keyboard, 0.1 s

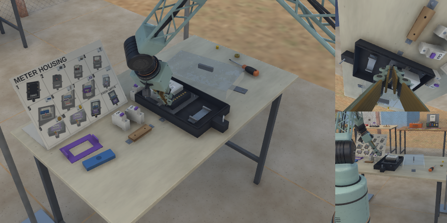R 2 842 1139, 27 86 44, -89 6 45, 8. Camera 966, 0 62 78, 100 0 0

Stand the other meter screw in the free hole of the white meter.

> d11 f8 w1 i1 e4 j1 x1
